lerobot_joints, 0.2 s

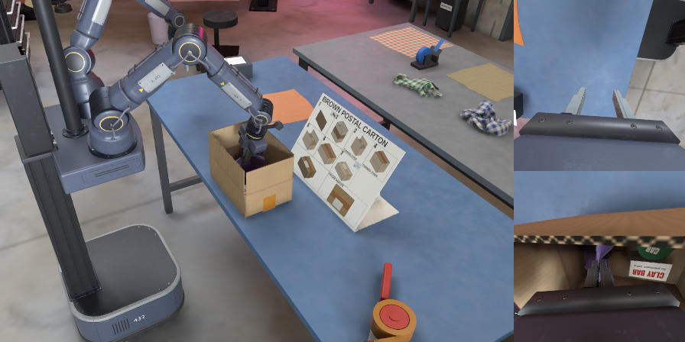R joints 12 45 -21 87 13 55 -36, 466 -340 104, -9 31 -95, 1 -95 -31, 3. L joints -19 35 -33 100 -2 46 -96, 474 262 183, 0 0 -100, -100 -1 0, 51. Torso joints 589. Base. Camera -181 -1525 1083, 40 68 -61, 87 -50 1
{"right_j1.pos": 11.8, "right_j2.pos": 44.6, "right_j3.pos": -20.9, "right_j4.pos": 87.0, "right_j5.pos": 12.6, "right_j6.pos": 54.6, "right_j7.pos": -35.5, "right_grip.pos": 3, "left_j1.pos": -19.1, "left_j2.pos": 35.3, "left_j3.pos": -32.8, "left_j4.pos": 99.6, "left_j5.pos": -2.3, "left_j6.pos": 46.4, "left_j7.pos": -95.7, "left_grip.pos": 46, "t1.pos": 589.3, "forward.pos": 0.0, "left.pos": 0.0, "turn_left.pos": 0.0}

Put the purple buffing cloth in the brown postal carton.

{"right_j1.pos": 12.2, "right_j2.pos": 44.8, "right_j3.pos": -20.8, "right_j4.pos": 86.8, "right_j5.pos": 12.6, "right_j6.pos": 54.5, "right_j7.pos": -35.9, "right_grip.pos": 4, "left_j1.pos": -19.1, "left_j2.pos": 35.3, "left_j3.pos": -32.8, "left_j4.pos": 99.6, "left_j5.pos": -2.3, "left_j6.pos": 46.4, "left_j7.pos": -95.7, "left_grip.pos": 46, "t1.pos": 589.3, "forward.pos": 0.0, "left.pos": 0.0, "turn_left.pos": 0.0}
